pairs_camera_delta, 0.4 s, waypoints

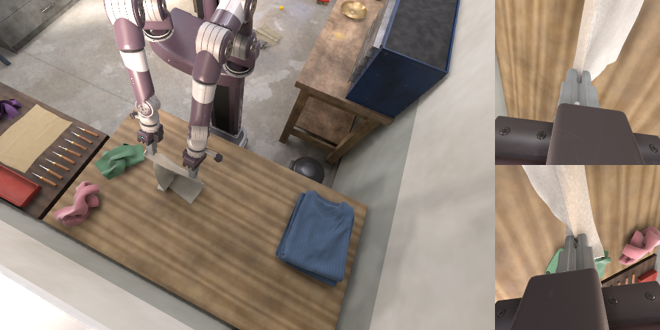R -401 -59 942, -24 68 69, -36 60 -71, 3. L -222 37 917, -25 69 68, 36 -59 72, 4. Base. Camera 1884, 7 -36 -93

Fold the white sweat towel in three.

R: position x=+18 y=-31 z=+55 rotation rx=+6.0 ry=+2.8 rz=-0.4 grip=-1 | L: position x=+21 y=-28 z=+55 rotation rx=+5.5 ry=+2.8 rz=-0.5 grip=-2 | base forward=+0 left=+0 turn_left=+0.0
